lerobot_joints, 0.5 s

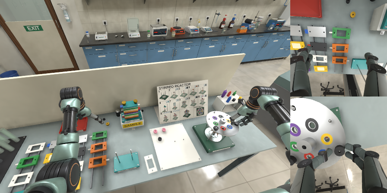R joints 15 60 66 57 -93 80, 430 -652 191, 0 0 -100, -18 -98 0, 30, tips 0 -24 145, 12 23 146, -12 24 146. L joints 39 -2 73 -2 -112 91, 603 217 203, 0 0 -100, 0 -100 0, 126, tips 0 75 145, 12 -74 147, -12 -74 147. Torso joints 813. Base. Head -12 42. Camera 135 -20 795, 72 -16 -67, -21 -98 0
{"right_j1.pos": 15.4, "right_j2.pos": 60.1, "right_j3.pos": 65.9, "right_j4.pos": 56.8, "right_j5.pos": -92.5, "right_j6.pos": 79.6, "right_grip.pos": 24, "right_thumb_x.pos": 0.0, "right_thumb_y.pos": -23.9, "right_thumb_z.pos": 144.7, "right_index_x.pos": 11.5, "right_index_y.pos": 23.3, "right_index_z.pos": 146.3, "right_middle_x.pos": -11.5, "right_middle_y.pos": 23.6, "right_middle_z.pos": 146.4, "left_j1.pos": 39.2, "left_j2.pos": -2.4, "left_j3.pos": 73.0, "left_j4.pos": -1.8, "left_j5.pos": -111.9, "left_j6.pos": 90.8, "left_grip.pos": 100, "left_thumb_x.pos": 0.0, "left_thumb_y.pos": 75.1, "left_thumb_z.pos": 145.4, "left_index_x.pos": 11.5, "left_index_y.pos": -74.1, "left_index_z.pos": 146.5, "left_middle_x.pos": -11.5, "left_middle_y.pos": -74.1, "left_middle_z.pos": 146.5, "t1.pos": 812.9, "forward.pos": 0.0, "left.pos": 0.0, "turn_left.pos": 0.0, "pan.pos": -12.4, "tilt.pos": 42.2}

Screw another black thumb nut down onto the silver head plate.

{"right_j1.pos": 14.3, "right_j2.pos": 60.8, "right_j3.pos": 66.3, "right_j4.pos": 57.9, "right_j5.pos": -91.8, "right_j6.pos": 12.6, "right_grip.pos": 25, "right_thumb_x.pos": 0.0, "right_thumb_y.pos": -24.7, "right_thumb_z.pos": 145.7, "right_index_x.pos": 11.5, "right_index_y.pos": 23.5, "right_index_z.pos": 146.2, "right_middle_x.pos": -11.5, "right_middle_y.pos": 22.9, "right_middle_z.pos": 146.4, "left_j1.pos": 39.2, "left_j2.pos": -2.4, "left_j3.pos": 73.0, "left_j4.pos": -1.8, "left_j5.pos": -111.9, "left_j6.pos": 90.8, "left_grip.pos": 100, "left_thumb_x.pos": 0.0, "left_thumb_y.pos": 75.2, "left_thumb_z.pos": 145.4, "left_index_x.pos": 11.5, "left_index_y.pos": -74.1, "left_index_z.pos": 146.5, "left_middle_x.pos": -11.5, "left_middle_y.pos": -74.1, "left_middle_z.pos": 146.5, "t1.pos": 812.9, "forward.pos": 0.0, "left.pos": -0.2, "turn_left.pos": 0.0, "pan.pos": -12.4, "tilt.pos": 42.2}
